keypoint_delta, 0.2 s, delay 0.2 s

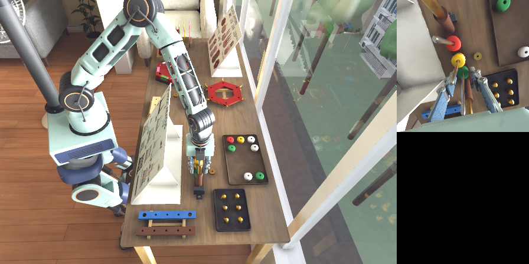R 19 840 540, 0 100 0, 100 0 2, 42. Base. Camera 921, 2 75 66, 100 -2 0

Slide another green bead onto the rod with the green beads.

R501419499 B500500500
